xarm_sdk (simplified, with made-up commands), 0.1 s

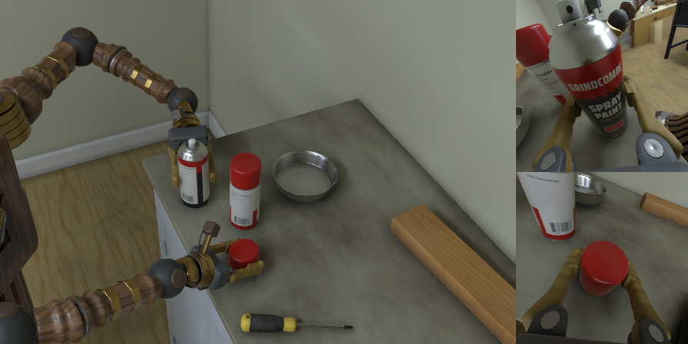R 598 212 26, 44 79 -42, 87 -49 -1, 59. L 431 343 78, 49 -84 -22, -86 -51 0, 64. Camera 864 -581 1071, -21 69 -69, 94 33 4
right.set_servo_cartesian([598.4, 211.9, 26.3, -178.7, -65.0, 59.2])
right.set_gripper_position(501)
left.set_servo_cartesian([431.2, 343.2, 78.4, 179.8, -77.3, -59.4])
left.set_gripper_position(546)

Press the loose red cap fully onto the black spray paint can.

right.set_servo_cartesian([599.5, 212.2, 26.7, -179.0, -65.1, 59.5])
right.set_gripper_position(476)
left.set_servo_cartesian([431.1, 343.3, 78.2, 180.1, -77.4, -59.7])
left.set_gripper_position(445)
